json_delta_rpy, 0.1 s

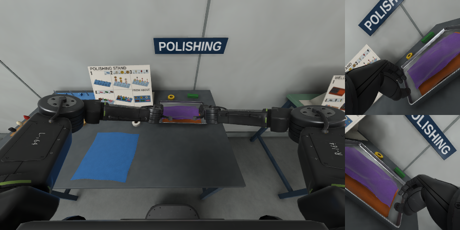R 621 -180 86, 24 -1 -97, 97 -3 24, 20, tips 13 23 104, 18 55 105, 3 56 105, -11 56 102, -23 58 91. L 615 69 96, 24 -1 -97, -97 3 -24, 20, tips 13 -23 104, 17 -56 105, 3 -56 105, -10 -56 102, -23 -57 92. Base. Head 0 48. Camera 134 -1 629, 67 0 -75, 0 -100 0

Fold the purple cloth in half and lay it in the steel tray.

{"right": {"position": {"x": -0.7, "y": 0.0, "z": 0.5}}, "left": {"position": {"x": -0.9, "y": 0.0, "z": 0.6}}, "base": {"forward": 3.6, "left": 0.0, "turn_left": 0.0}}
